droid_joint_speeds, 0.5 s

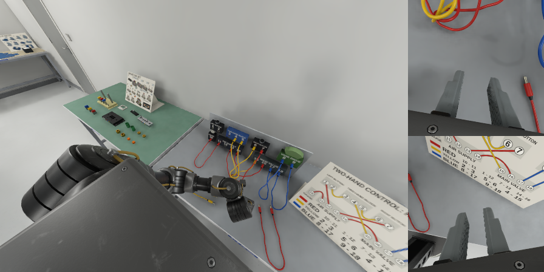R joints 100 60 -101 111 -73 -2 112, 518 -381 342, 22 11 -97, 48 -88 1, 20. L joints 25 12 -61 104 -65 -98 135, 434 71 101, 58 11 -80, 18 -98 -1, 32. Torso joints 914. Base. Head 39 46. Camera 114 50 810, 54 44 -72, 63 -78 0

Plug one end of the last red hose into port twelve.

[0.00, 0.00, 0.00, 0.00, 0.00, 0.00, 0.00, 0.82, 0.41, -0.47, -0.65, -0.73, 0.31, 0.21, 0.34, 0.71, 0.000, 0.000, 0.000, 0.000, 0.00, 0.00]
